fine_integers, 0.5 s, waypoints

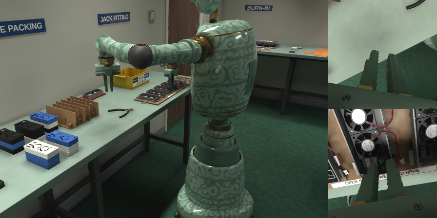R 395 -180 47, -1 3 -100, -5 -100 -3, 13. L 442 410 193, 1 0 -100, -72 -70 -1, 13. Base. Camera -357 1397 607, 42 -82 -38, -89 -46 0
39510,-17987,4685,-31109,699,98,1341,44165,41027,19320,-28914,12200,-104,1348,0,0,0

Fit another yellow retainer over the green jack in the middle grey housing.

40243,-24611,6886,-31181,693,-658,1341,44155,41017,19326,-28913,12200,-103,1348,9,8,-4
